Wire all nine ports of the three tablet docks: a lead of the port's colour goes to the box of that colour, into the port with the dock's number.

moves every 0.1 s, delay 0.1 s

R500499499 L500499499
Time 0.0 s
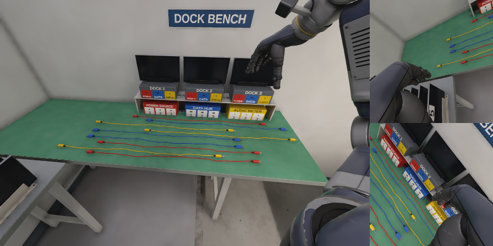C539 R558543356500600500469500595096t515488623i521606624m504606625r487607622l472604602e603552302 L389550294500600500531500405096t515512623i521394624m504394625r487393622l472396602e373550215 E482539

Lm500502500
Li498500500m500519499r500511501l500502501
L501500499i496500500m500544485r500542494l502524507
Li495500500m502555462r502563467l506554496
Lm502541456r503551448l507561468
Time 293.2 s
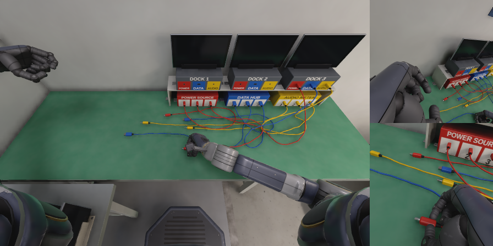C554 R504651322453588501502500600001t518534606i519557608m506543573r490540565l479539559e600611264 L405566341582556484481500402012t518472607i517434608m506457574r490460566l479461559e383584267 E500554

Rt501512494i502488494m500500497r500500497l501500498
R501498499m500500497r500500497l500500498
R501488499m500500497r500500497l500500498
R503477501500502500500i499489493m500500497r500500497l500500498e503495509
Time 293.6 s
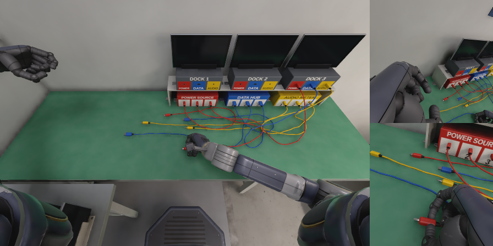C554 R504650322453588501502500600000t518535606i522556608m506543568r490540561l479539555e600611264 L405566341582556484481500402012t518472607i517434608m506457574r490460566l479461559e383584267 E500554

R512468506500507500500
R521464511500511500500t502512494m500500497r500501498l500501498
R528464515500515500500
R532466518500518500500e501497504
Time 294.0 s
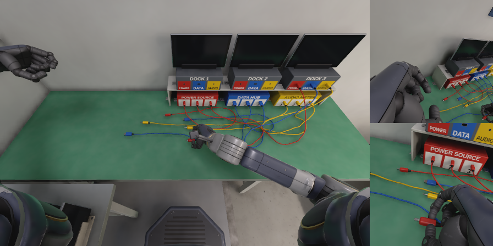C554 R510636326454588507514500599000t517535606i521557608m506543565r490540558l479540553e601609266 L405566341582556484481500402012t518472607i517434608m506457574r490460566l479461559e383583267 E500554

R533471518500519500500m500501498r500501499l500501499e500497506
R532476518500519500500e498498507
R530482517500519500500e497500507
R529486516500519500500m500501500r499501499l500501499e496500507
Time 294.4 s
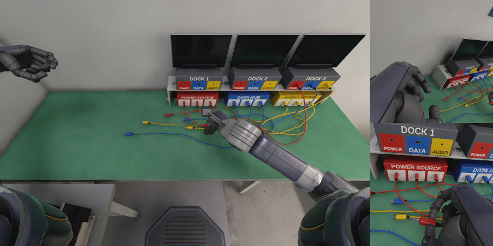C554 R524624335457588519541500591001t518535606i521557608m506544563r490541557l478541552e601608268 L405566341582556484481500402012t518472607i517434608m506457574r490460566l479461559e383584267 E500554

R528490516501520500500e496500508
R527492515501519500500
R528494515500519500500t502512494r500501499
R528494516500519500500
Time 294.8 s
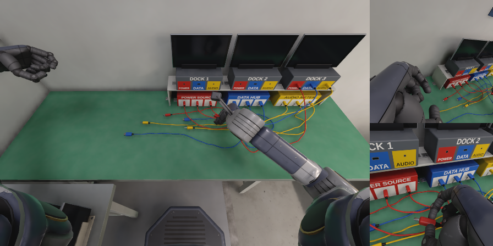C554 R537620343464588531566500575001t518535606i521557608m506545563r490542556l478542551e599608271 L405566341582556484481500402012t518472607i517434608m506457574r490460566l479461559e383584267 E500554

R527494516500519500500
R527493515500519499500e496494515
R527493515500519499500e497492516
R527493516501519500500e496492515
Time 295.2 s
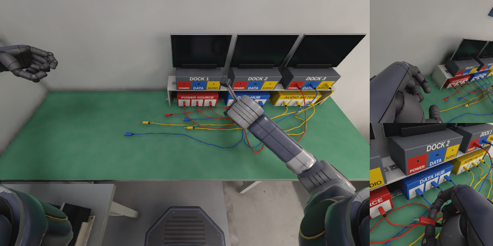C554 R549617350475588540585500553001t518535606i521557608m506545563r490543556l478542551e597607275 L405566341582556484481500402012t518472607i517434608m506457574r490460566l479461559e383583267 E500554

R527493516501519500500
R526493516500519500500
R522495517500518500500
R518496519500517500500
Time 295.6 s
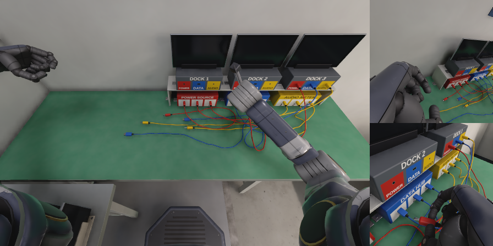C554 R560614358487588546596500527001t518535606i521557608m506545563r490543556l478542551e595604282 L405565341581556484481500402012t518472607i517434608m506457574r490460566l479461559e383583267 E500554

R513497521500516500500
R507499522500514499500t503512494i500488492e487487522
R502500521501512499500e486487521
R500500520501511500500e484489520
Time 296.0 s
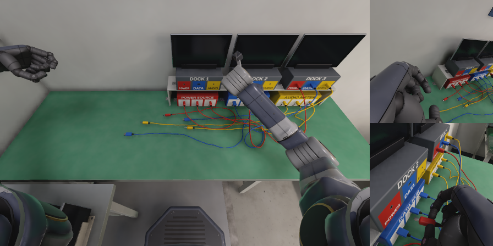C554 R565614368498588547600500504001t519534606i521556608m506545563r490543556l478542551e590600290 L405566341581556484481500402012t518472607i517434608m506457574r490460566l479461559e383584267 E500554

R500501519500509500500
R500500515500507500500
R501500508501504500500
hold
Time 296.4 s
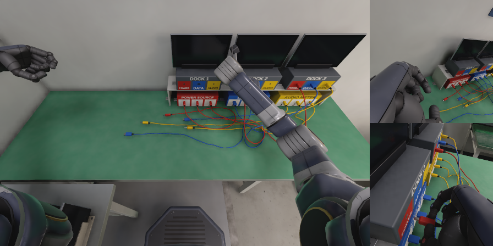C554 R565614375505588547600500491001t519534606i521556608m506545563r490543556l478542551e584595298 L405565341582556484481500402012t518472607i517434608m506457574r490460566l479461559e383583266 E500554

hold
hold
hold
hold
R500500501498501500500
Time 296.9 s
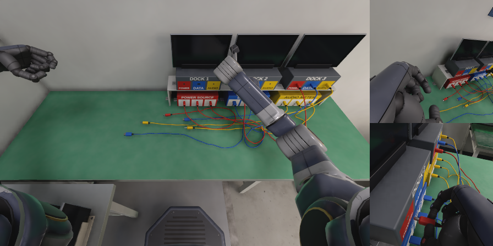C554 R565614376505588548600500491001t519534606i521556608m506545563r490543556l478542551e583595298 L405565341581556484481500402012t518472607i517434608m506457574r490460566l479461559e383583267 E500554

R500500503497501501500
R500500505497501501500
R500499506
R500499505
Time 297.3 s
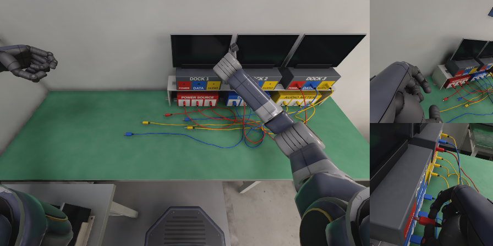C554 R565614377505590544599500490001t519534606i521556608m506545563r490543556l478542551e582594300 L405565341582556484481500402012t518472607i517434608m506457574r490460566l479461559e383583267 E500554

R501499504
hold
hold
R501500501
